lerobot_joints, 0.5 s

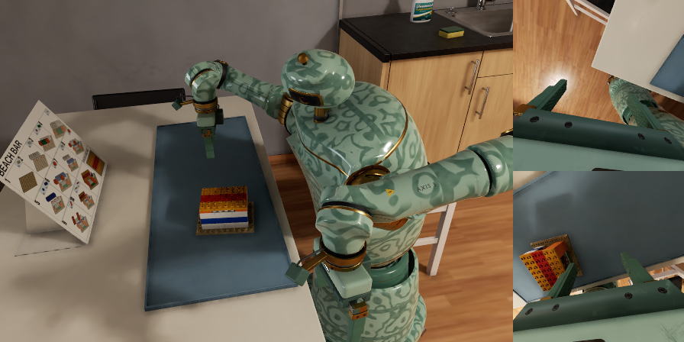R joints 127 58 -74 129 -115 135 42, 433 -231 161, -1 1 -100, -27 -96 -1, 80. L joints 53 141 -23 126 163 -94 35, 352 433 194, 0 0 -100, 0 -100 0, 110. Torso joints 98. Base. Camera 590 838 792, -22 -80 -56, -95 29 -5
{"right_j1.pos": 126.8, "right_j2.pos": 57.6, "right_j3.pos": -73.8, "right_j4.pos": 128.7, "right_j5.pos": -115.5, "right_j6.pos": 134.8, "right_j7.pos": 41.5, "right_grip.pos": 73, "left_j1.pos": 52.5, "left_j2.pos": 141.1, "left_j3.pos": -23.2, "left_j4.pos": 125.7, "left_j5.pos": 162.9, "left_j6.pos": -93.9, "left_j7.pos": 35.0, "left_grip.pos": 100, "t1.pos": 98.1, "forward.pos": 0.0, "left.pos": 0.0, "turn_left.pos": 0.0}

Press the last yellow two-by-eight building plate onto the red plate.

{"right_j1.pos": 127.2, "right_j2.pos": 57.6, "right_j3.pos": -74.0, "right_j4.pos": 128.7, "right_j5.pos": -115.5, "right_j6.pos": 135.3, "right_j7.pos": 41.2, "right_grip.pos": 73, "left_j1.pos": 52.5, "left_j2.pos": 141.1, "left_j3.pos": -23.2, "left_j4.pos": 125.8, "left_j5.pos": 162.9, "left_j6.pos": -93.9, "left_j7.pos": 35.0, "left_grip.pos": 100, "t1.pos": 98.1, "forward.pos": 0.0, "left.pos": -0.1, "turn_left.pos": 0.0}
